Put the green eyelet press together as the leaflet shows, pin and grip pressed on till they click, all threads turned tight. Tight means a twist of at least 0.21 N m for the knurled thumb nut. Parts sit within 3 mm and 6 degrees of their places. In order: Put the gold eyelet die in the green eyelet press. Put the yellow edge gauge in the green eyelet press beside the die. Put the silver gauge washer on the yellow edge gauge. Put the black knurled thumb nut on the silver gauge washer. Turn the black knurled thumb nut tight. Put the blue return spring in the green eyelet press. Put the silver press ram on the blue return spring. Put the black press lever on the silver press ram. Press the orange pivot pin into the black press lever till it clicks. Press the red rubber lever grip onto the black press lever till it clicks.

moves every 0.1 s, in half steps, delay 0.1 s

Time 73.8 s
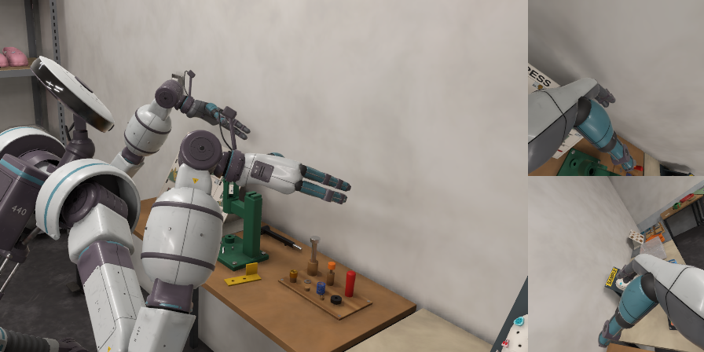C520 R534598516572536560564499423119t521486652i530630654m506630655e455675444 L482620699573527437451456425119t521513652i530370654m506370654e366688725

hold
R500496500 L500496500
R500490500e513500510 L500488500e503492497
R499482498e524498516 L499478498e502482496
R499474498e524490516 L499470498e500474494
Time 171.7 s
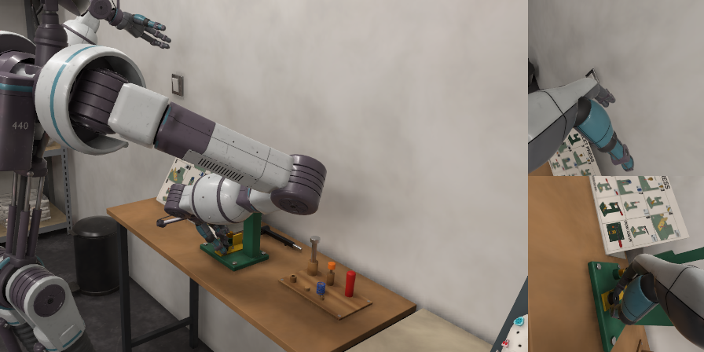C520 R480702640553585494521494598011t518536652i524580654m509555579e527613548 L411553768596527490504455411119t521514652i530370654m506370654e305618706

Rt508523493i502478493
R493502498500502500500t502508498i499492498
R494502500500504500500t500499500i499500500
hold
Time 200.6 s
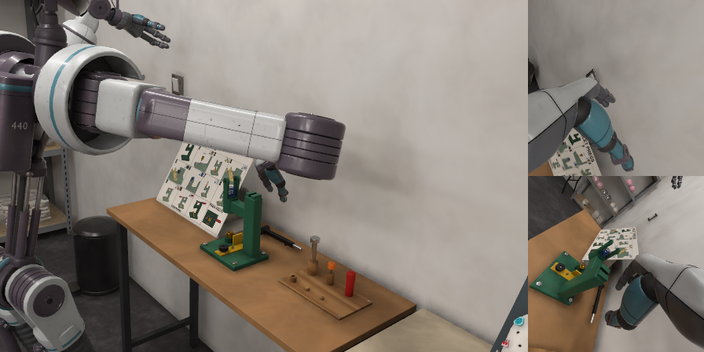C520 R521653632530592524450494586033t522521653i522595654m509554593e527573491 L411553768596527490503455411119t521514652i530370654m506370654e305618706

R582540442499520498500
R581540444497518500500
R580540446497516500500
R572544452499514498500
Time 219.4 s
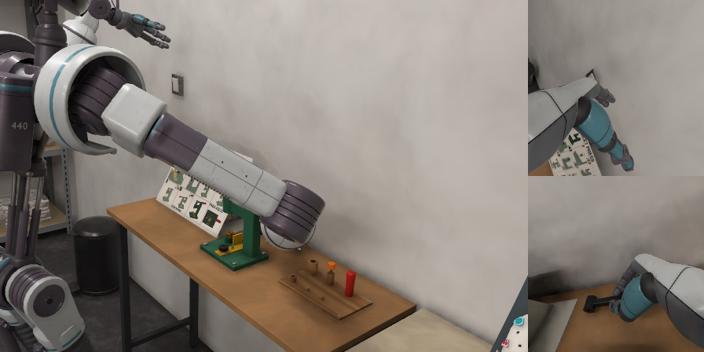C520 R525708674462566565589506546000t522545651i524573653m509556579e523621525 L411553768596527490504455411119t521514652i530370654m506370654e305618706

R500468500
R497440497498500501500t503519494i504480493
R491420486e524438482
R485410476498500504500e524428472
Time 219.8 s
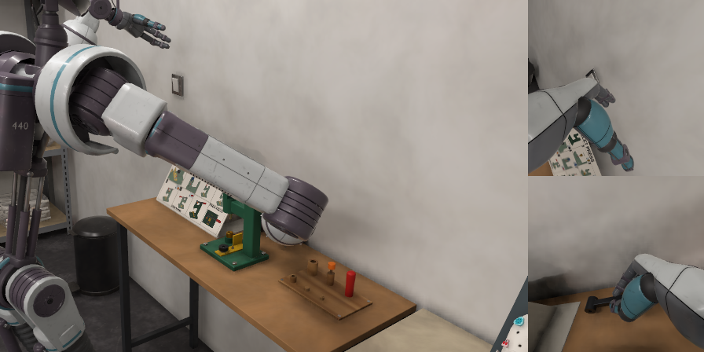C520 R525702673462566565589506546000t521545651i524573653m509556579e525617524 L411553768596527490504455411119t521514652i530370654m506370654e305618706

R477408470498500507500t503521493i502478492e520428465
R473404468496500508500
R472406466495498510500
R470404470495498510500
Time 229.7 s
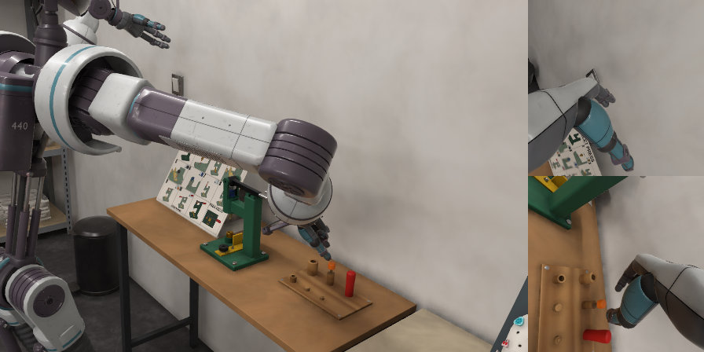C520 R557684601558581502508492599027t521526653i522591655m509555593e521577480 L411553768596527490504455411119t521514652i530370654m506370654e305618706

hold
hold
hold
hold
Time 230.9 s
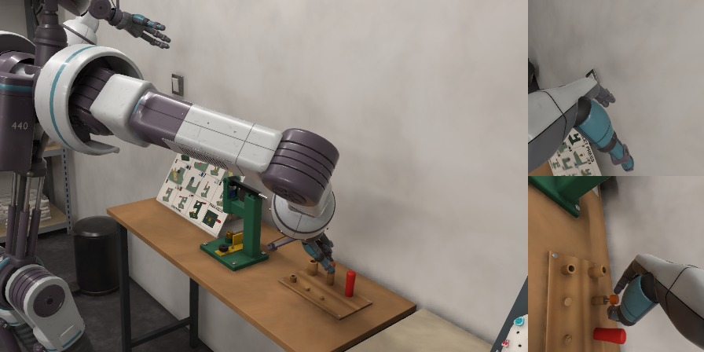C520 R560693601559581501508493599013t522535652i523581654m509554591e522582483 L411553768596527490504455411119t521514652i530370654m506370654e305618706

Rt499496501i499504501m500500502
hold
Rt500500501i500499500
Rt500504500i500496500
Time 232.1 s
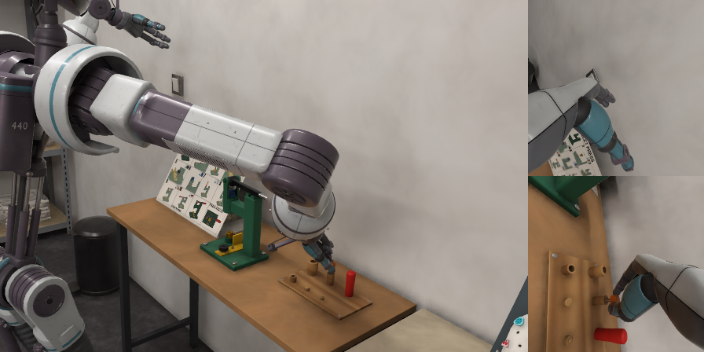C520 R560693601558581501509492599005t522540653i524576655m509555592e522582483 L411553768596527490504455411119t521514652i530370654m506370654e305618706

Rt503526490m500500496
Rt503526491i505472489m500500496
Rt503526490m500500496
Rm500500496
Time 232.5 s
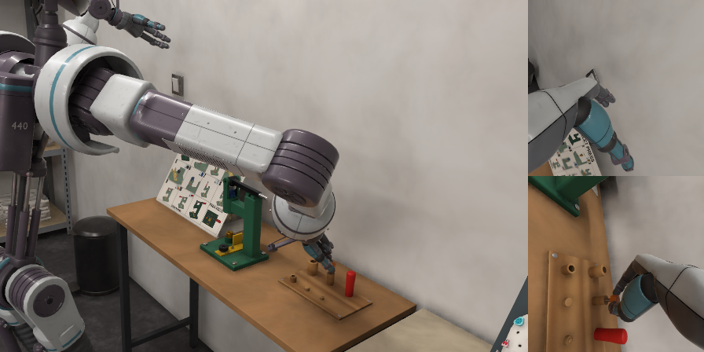C520 R560693601558581501509492599004t522541653i524575655m509554586e522582483 L411553768596527490504455411119t521514652i530370654m506370654e305618706

hold
R500498500m500500496
R500482500
R500464500m500501497
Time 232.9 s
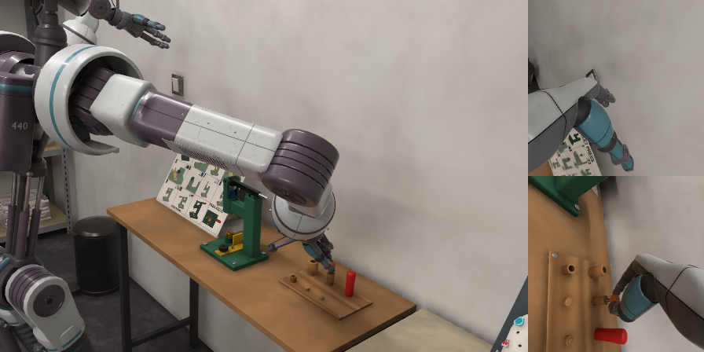C520 R560693601558581501509492599004t522541652i524576655m509554582e522582483 L411553768596527490504455411119t521514652i530370654m506370654e305618706

R500446500
R494438500500498497500
R471446503502496487500
R445464507508492478500
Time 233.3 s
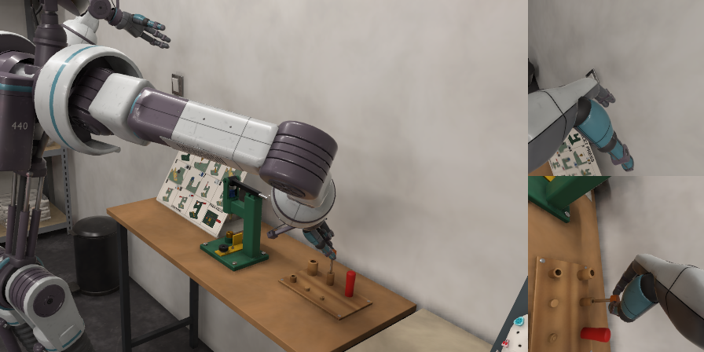C520 R560681601560580502508492599004t522541652i524576655m509555580e521577480 L411553768596527490504455411119t521514652i530370654m506370654e305618706

R428480511511490470500
R419488513513488466500
R412490517514488464500
R409490516514488464500
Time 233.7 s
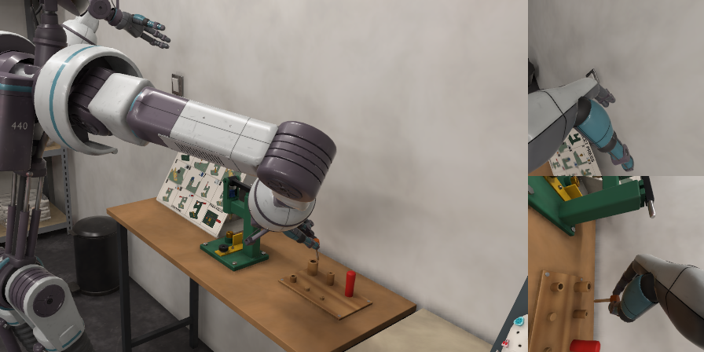C520 R545676604575565513497483599004t522541652i524576655m509555580e520577478 L411553768596527490504455411119t521514652i530370654m506370654e305618706

R409486516514488464500
R409484516514488464500
R406482516513488463500e509552532
R405484515513488463500
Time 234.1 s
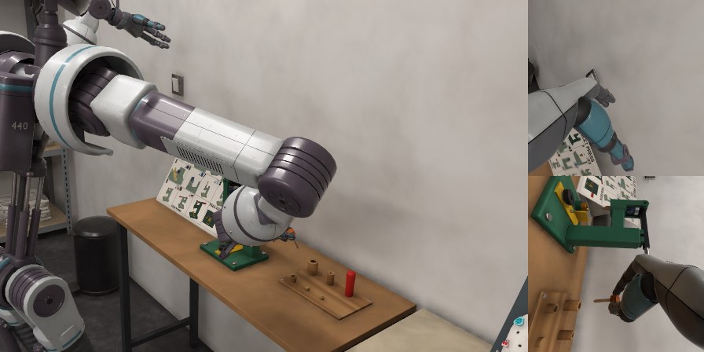C520 R526671608587542526484476596004t522541652i524576655m509555580e521586482 L411553768596527490504455411119t521514652i530370654m506370654e305618706

R405482517513486463500
R404486516510488463500
R406486519510488463500
R407486521510488463500
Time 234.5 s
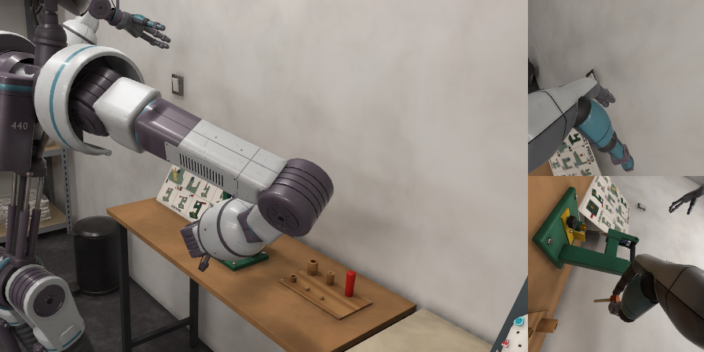C520 R506666612592516536468474591004t522541652i524576655m509555580e521598489 L411553768596527490504455411119t521514652i530370654m506370654e305618706

R410488524512486461500e493570545
R414490528510486463500e493568548
R418490533510486463500e489566549
R419490537510486463500e489562549
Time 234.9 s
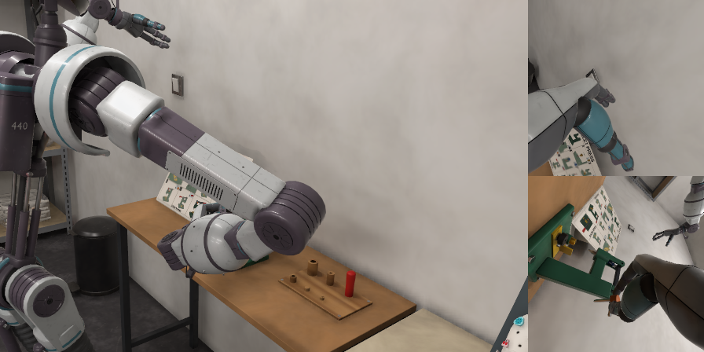C520 R488663617588489545453478586004t522541652i524576655m509555580e520613498 L411553768596527490504455411119t521514652i530370654m506370654e305618706

R424488543510486463500e489556552
R427490546509486464500e489552552
R429490552509486464500e490546553
R433490557510486465500e490540556
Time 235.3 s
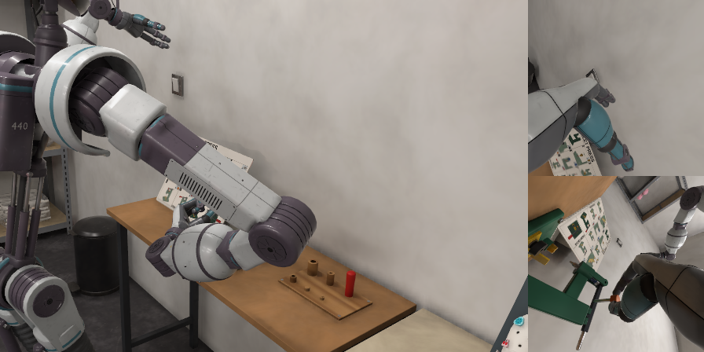C520 R469659628575460552439488578004t522541652i524576655m509555580e517628511 L411553768596527490504455411119t521514652i530370654m506370654e305618706

R444490563509486467500e494530558
R456492563505486469500e498520554
R487494553503490482500
R514498535502496493500
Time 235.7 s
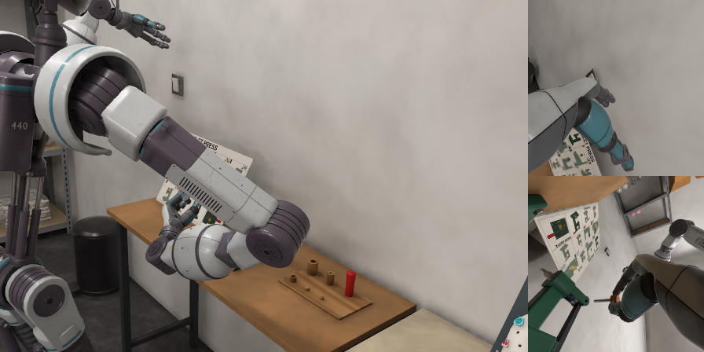C520 R459657641561443555431498573004t522541652i524576655m509555580e516633522 L411553768596527490504455411119t521514652i530370654m506370654e305618706

R520498517
R508500504
hold
hold
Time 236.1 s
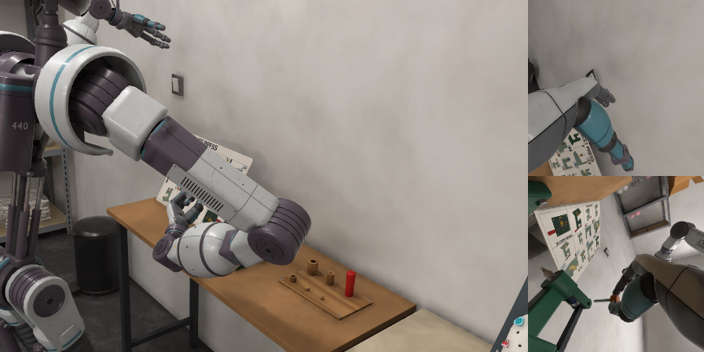C520 R462656643560442555431498572004t522541652i524576655m509555580e517632523 L411553768596527490504455411119t521514652i530370654m506370654e305618706

hold
hold
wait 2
R508498504498500501500
R515496506
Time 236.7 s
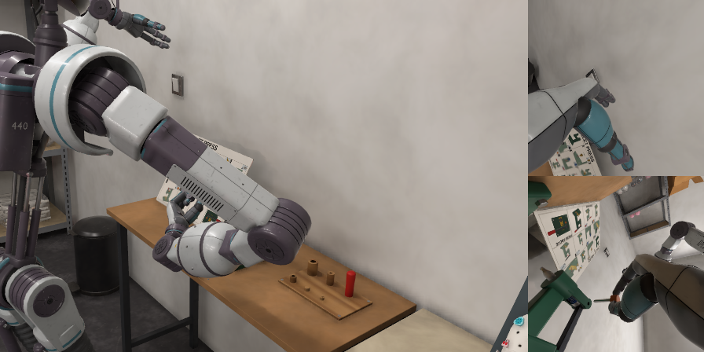C520 R462656643560442556431498572004t522541652i524576655m509555580e517632523 L411553768596527490504455411119t521514652i530370654m506370654e305618706

R518496509500500503500
R516498510
R513498510
R509498508
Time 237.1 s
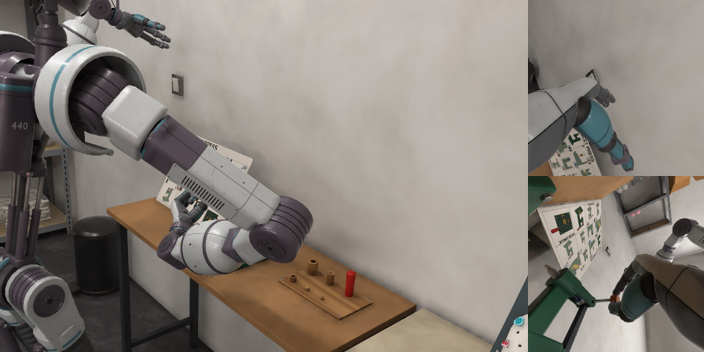C520 R465656645561443556431497572004t522541652i524576655m509555580e517631523 L411553768596527490504455411119t521514652i530370654m506370654e305618706

R508498506
R508500506
R505500503
hold
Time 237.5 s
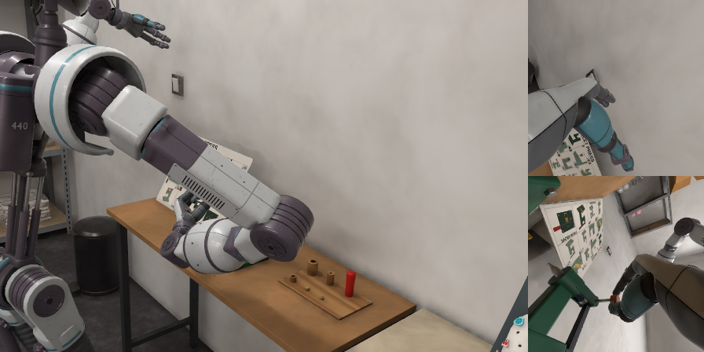C520 R467655647561443556431497572004t522541652i524576655m509555580e518630523 L411553768596527490504455411119t521514652i530370654m506370654e305618706

hold
R504500505
R508500506
R509500508
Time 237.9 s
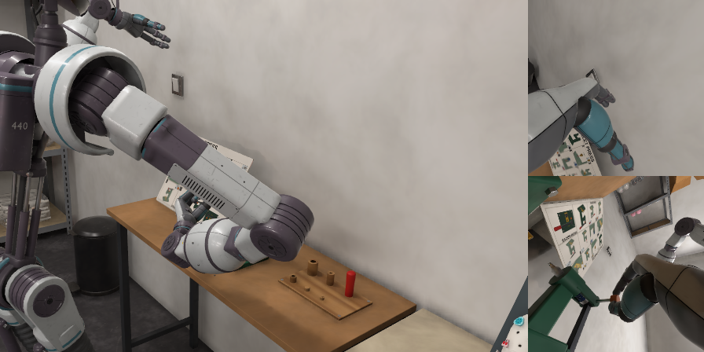C520 R468655647561443556431497572004t522541652i524576655m509555580e518630523 L411553768596527490504455411119t521514652i530370654m506370654e305618706

R508500506
R507500505
hold
hold
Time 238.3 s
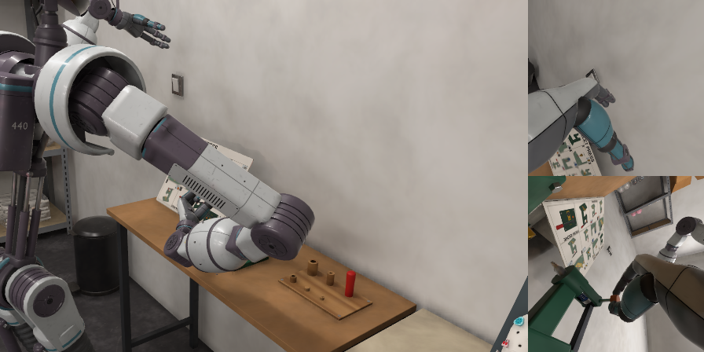C520 R469655648561443556431497572004t522541652i524576655m509555580e518630524 L411553768596527490504455411119t521514652i530370654m506370654e305618706

hold
R508500506
R517500514e506492510
R524500519
R527500522
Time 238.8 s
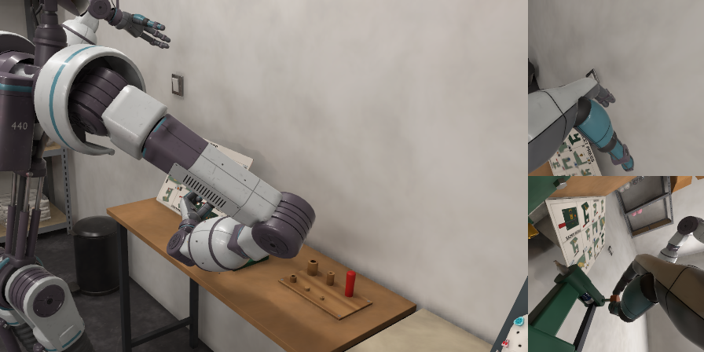C520 R472655650561443556431497572004t522541652i524576655m509555580e519629524 L411553768596527490504455411119t521514652i530370654m506370654e305618706

R525500521t503525491i505471488m500501499
R523500518
R519500513
R515498511
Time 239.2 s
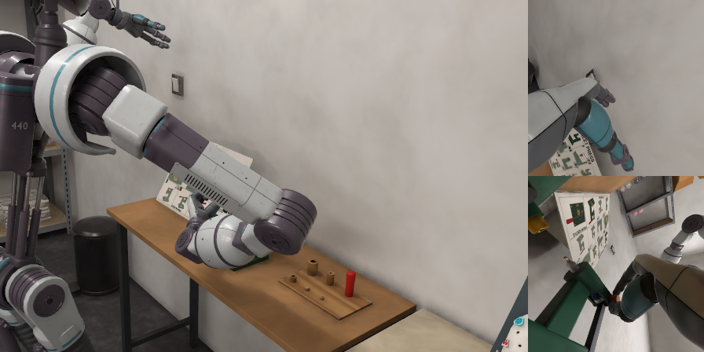C520 R476656654560443556431497572004t521541652i524576655m509556579e520628526 L411553768596527490504455411119t521514652i530370654m506370654e305618706

R520498514
R523498518
Rt505526491i505473489
hold
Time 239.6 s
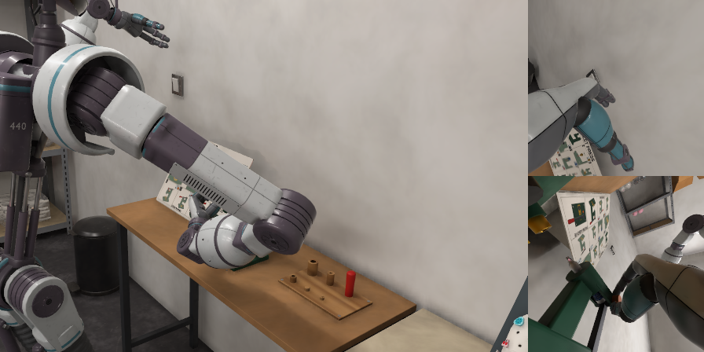C520 R477656655560443556430497572004t518542652i524576655m509556579e520628526 L410552767596527490503456410119t521514652i530370654m506370654e305618706

R511496509
R507496505
R501496502
R499496498
R495496497
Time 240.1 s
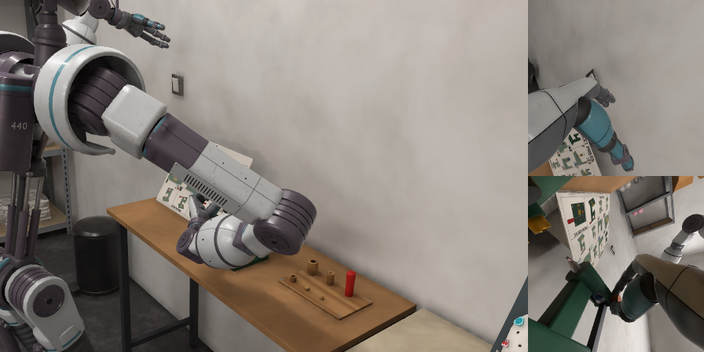C520 R477656654561443556431497572004t519542652i525576655m509556579e520628526 L411552768596527490504455411119t521514652i530370654m506370654e305618706

R493498495
R493498495e501498504
hold
hold
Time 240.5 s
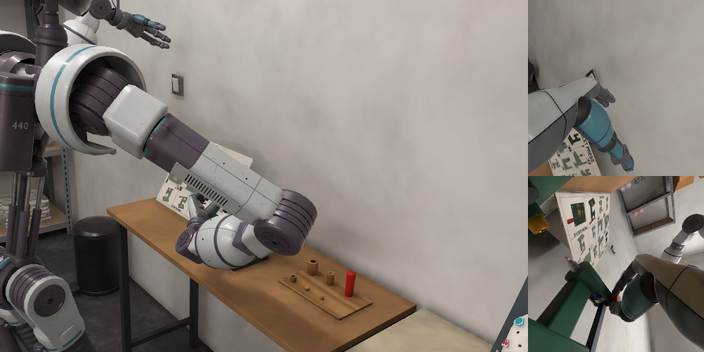C520 R477656654561444556431497572004t520542652i526576655m509556579e520627526 L411553768596527490504455411119t521514652i530370654m506370654e305618706

hold
hold
R493496495t502519493i501479492
R492496496503500500500t501507498i500493498
Rt500499500i501500500
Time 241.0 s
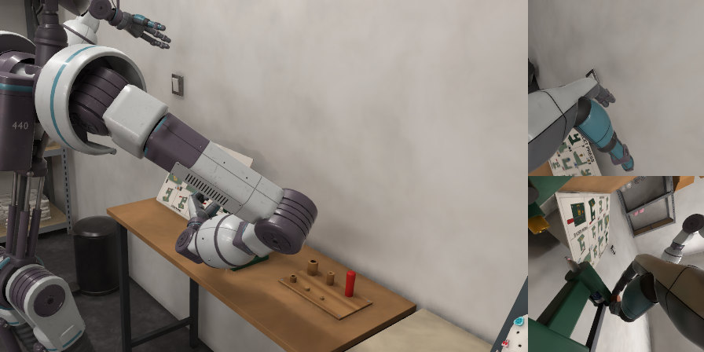C520 R476656654561444555431497572005t520541652i525576655m509556579e520628526 L411553768596527490504455411119t521514652i530370654m506370654e305618706

R495494497i501501500
hold
Rt499500500i500501500
Rt500498500i500502500
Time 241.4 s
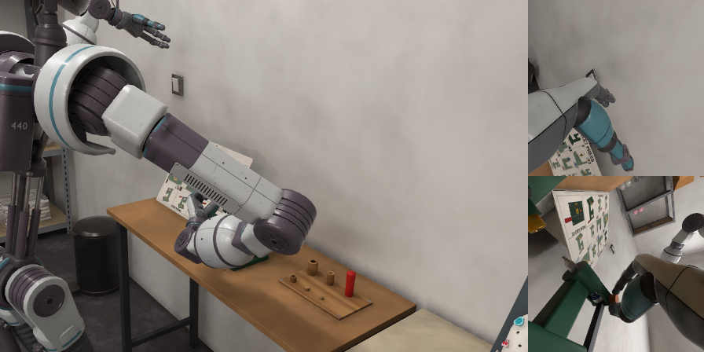C520 R476655654561443555431496572008t520539653i526578655m509556579e520628526 L411553768596527490504455411119t521514652i530370654m506370654e305618706

Rt500493500i499506500m500499504
Rt501492500i498506500m500498508
Rt501495500i498504499m500498509
R497502497i498500500m500500507
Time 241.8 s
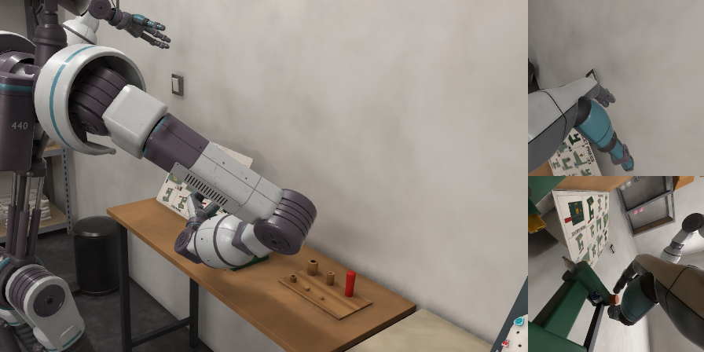C520 R476655654561443555431496572017t521532653i524584655m509554585e520628526 L411553768596527490504455411119t521514652i530370654m506370654e305618706

R488512489t500497501i498503500m500500506
R478522477t500493501i498506500m500500503
R475534461498502504500t501492500i499508499m500500502
R483538446496504511500t500494500i499506500m500500501
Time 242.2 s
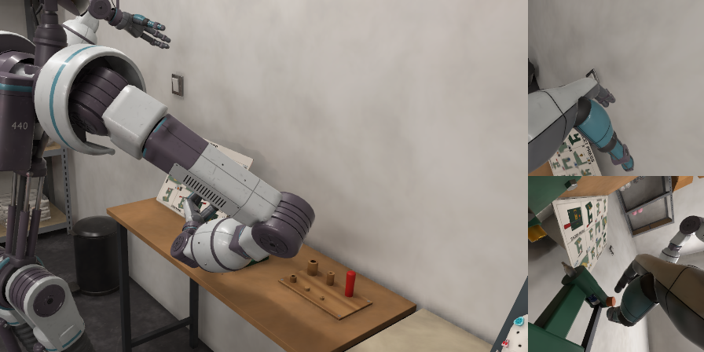C520 R472659649562444555431496573026t521526653i522590654m509554592e518630525 L411553768596527490504455411119t521514652i530370654m506370654e305618706

R517532433493506519500t500497500e499490456
R552520425490510529500e509464440
R569516424489512533500e510452431
R570518425487514534500e509450433
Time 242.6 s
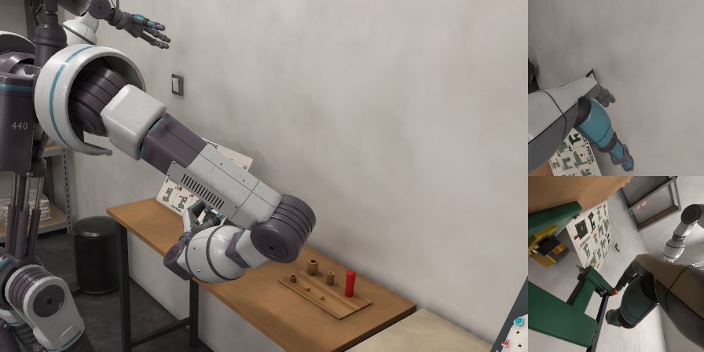C520 R479665636573458555436489576031t521523653i521593655m509554592e518628516 L411553768596527490503455411119t521514652i530370654m506370654e305618706

R568518429487514534500e508448435
R568516432489514533500e508444438
R571514438489514533500e506440442
R573516441487514534500e506436445
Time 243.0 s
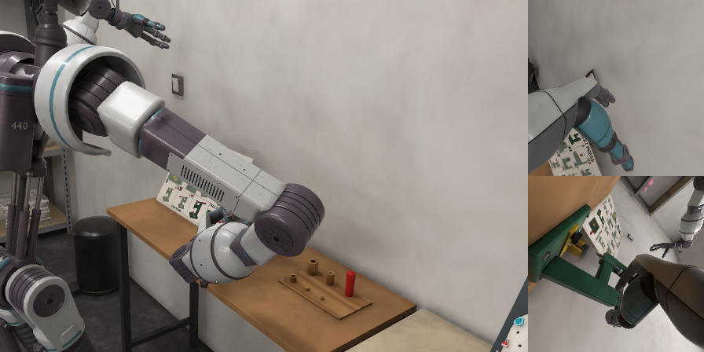C520 R494669621585482550447483583031t521523653i521593655m509554592e520616502 L411553768596527490503455411119t521514652i530370654m506370654e305618706

R574516442487514534500e505432446
R577514446489514533500
R579510451489516533500
R580512456487516534500
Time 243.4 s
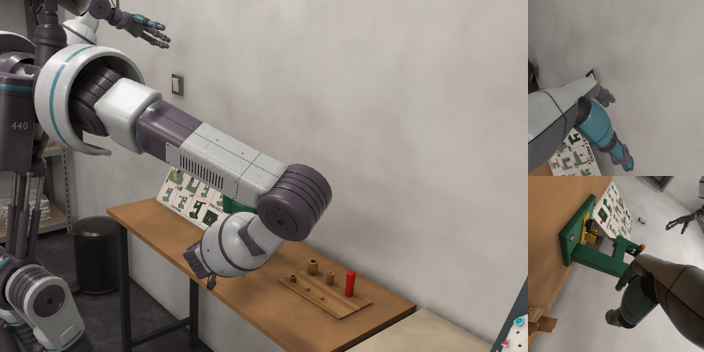C520 R511673609591508541461479590031t521523653i521593655m509554592e521601491 L411552768596527490503455411119t521514652i530370654m506370654e305618706

R583510459487514534500
R586510462487514534500
R588508465487516534500
R589508469487516534500
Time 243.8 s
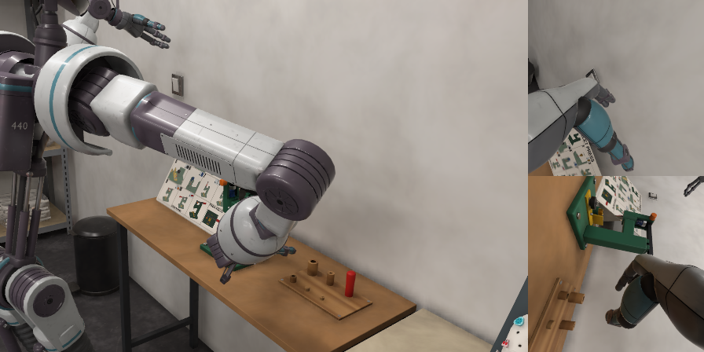C520 R529677600589534529476480595031t521523653i521593655m509554592e520587481 L411553768596527490504455411119t521514652i530370654m506370654e305618706

R590508471490516535500
R592506472490516535500
R590506474487516534500
R590508474489516533500
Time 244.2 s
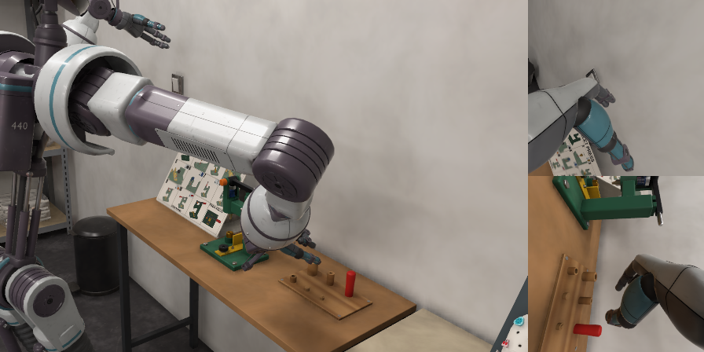C520 R548680593581557515493484598031t521523653i521593655m509554592e518576475 L411553768596527490504455411119t521514652i530370654m506370654e305618706

R589512475490514535500
R583516477490514532500
R558528485494510521500
R530540493
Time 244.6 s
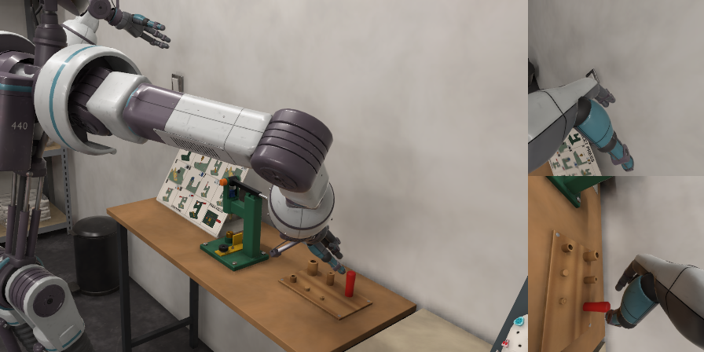C520 R566685587566576502507492599031t521523653i521593655m509554592e517571474 L411553768596527490504455411119t521514652i530370654m506370654e305618706

R512530498
hold
hold
hold
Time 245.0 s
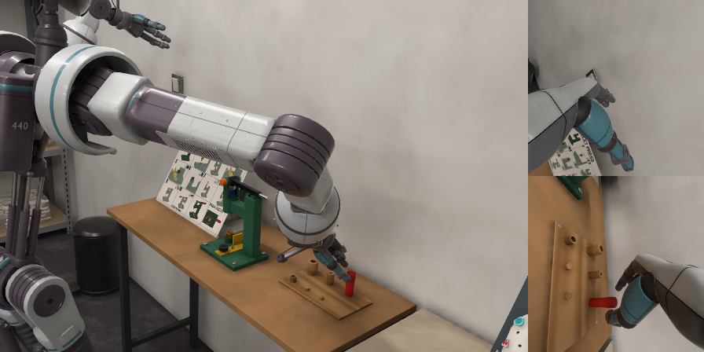C520 R568689586565576501507492599031t521523653i521593655m509554592e518573475 L411553768596527490504455411119t521514652i530370654m506370654e305618706

hold
hold
R504510502t500503500i500498500
R510520502t500507500i501494500
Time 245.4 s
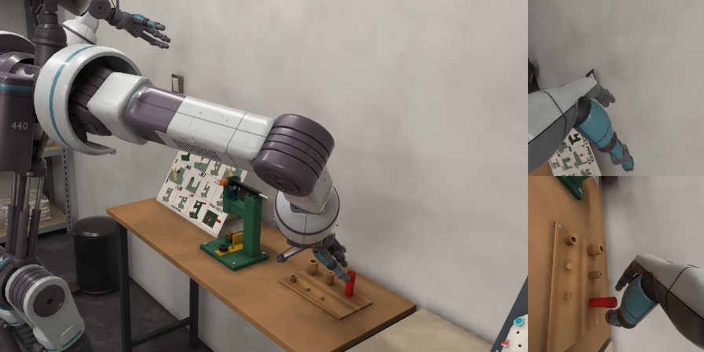C520 R568689586565576501507492599031t521523653i521593655m509554592e518573475 L411553768596527490504455411119t521514652i530370654m506370654e305618706

R514528501t500506500
R517532501497500500500t500504499
R517530501t501510498i501490498m500500498
R513526502t500501500i500497500m500501500
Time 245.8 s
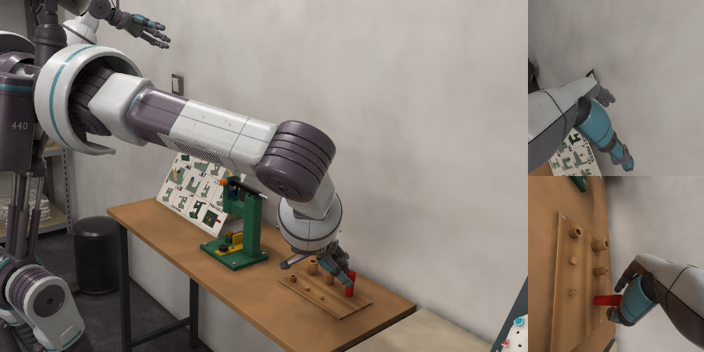C520 R571695587565576501507493599020t521530653i522587655m509554592e519577478 L411553768596527490504455411119t521514652i530370654m506370654e305618706

R507514499t500498501i500501501m500500501
R502506499i499504501
R500500500
Rt500499500
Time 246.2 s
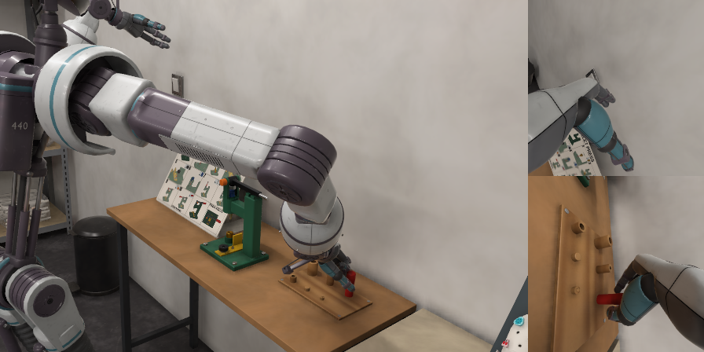C520 R572698587565576501507493599020t521530653i522586655m509554593e520579479 L411553768596527490504455411119t521514652i530370654m506370654e305618706

Rt500503500i501497500
Rt500507500i501494500
Rt500506500i501494500
Rt500505500i501494500
Rt500505500i501494500
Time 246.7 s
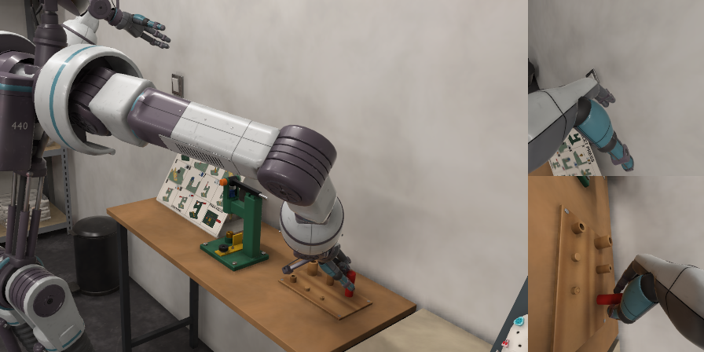C520 R572698587565576500507493599012t522535653i523581655m509554593e520579479 L411553768596527490504455411119t521514652i530370654m506370654e305618706

Rt500505500i500499500
Rt501510497i501490497m500500499
Rt502519493i503479492m500500496
Rt503527489i505470488
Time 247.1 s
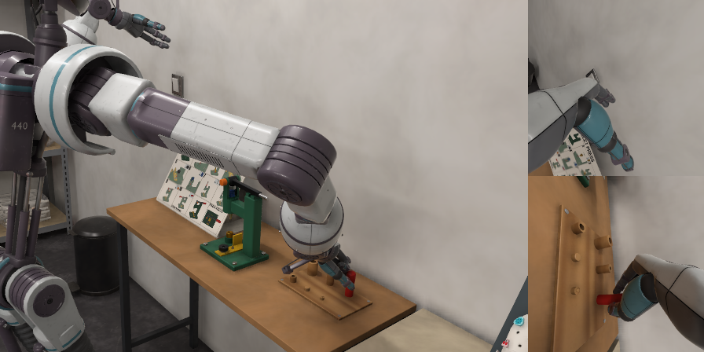C520 R572698587565576500507493599008t522538654i524579655m509554593e520579479 L411553768596527490504455411119t521514652i530370654m506370654e305618706

Ri505472489m500500496
Rt503528490m500500496
Rm500500496
Rm500500496
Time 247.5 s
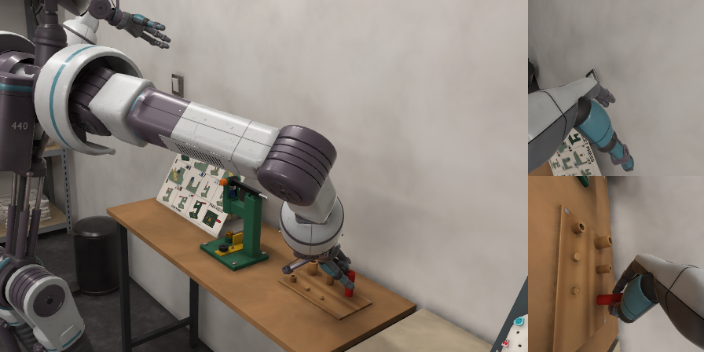C520 R572698587565576501507493599006t522539653i525577655m509554587e520579479 L411553768596527490504455411119t521514652i530370654m506370654e305618706

hold
Rm500500496
hold
Rt504527490m500501497
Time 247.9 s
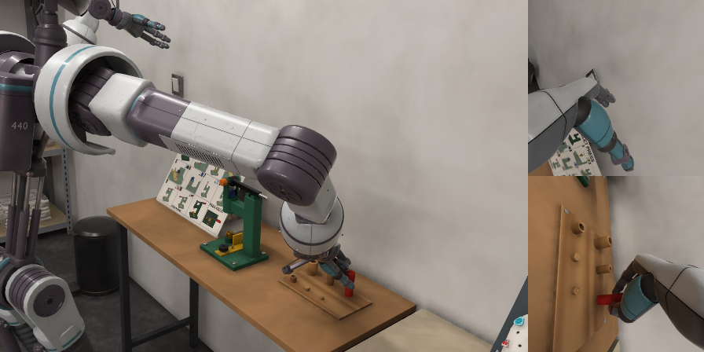C520 R572698587565576501507493599006t521539653i525577655m509554583e520579479 L411553768596527490504455411119t521514652i530370654m506370654e305618706

R499490498
R499474498
R503454503501500502500
R503438510504500507500
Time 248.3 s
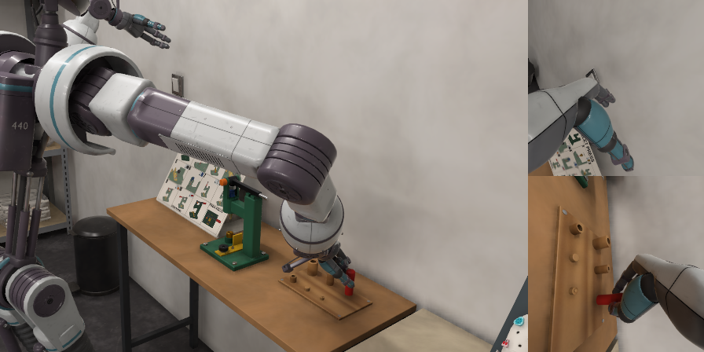C520 R572694587565576501507493599007t522539653i526577655m509555580e519576477 L411553768596527490504455411119t521514652i530370654m506370654e305618706

R505434519509500516500
R506442526515502527500
R505450527518502534500
R501448523521504534500
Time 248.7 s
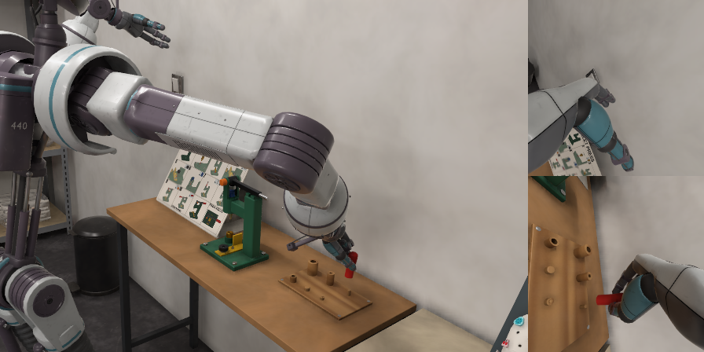C520 R573683591556582505509488599007t521539653i526577655m509555580e518572475 L411553768596527490503455411119t521514652i530370654m506370654e305618706

R496442514523504533500
R491444508521506532500
R485446504523506530500t505527490m500501499
R480452504524506532500
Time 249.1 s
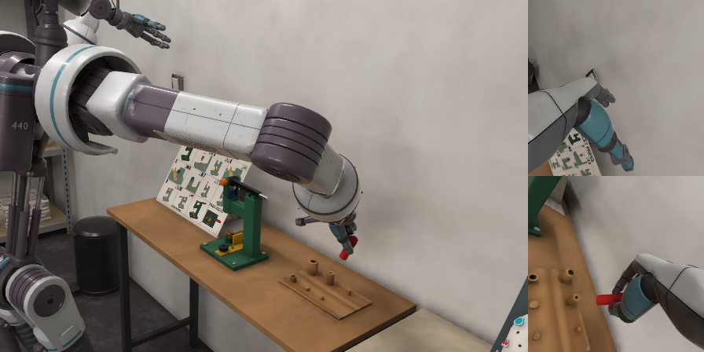C520 R570671595533593518518475595007t521539653i526577655m509555580e515565471 L411553768596527490503455411119t521514652i530370654m506370654e305618706

R477458501524508532500
R474464501523508530500
R471468503523508530500
R466476503524508529500e487502485
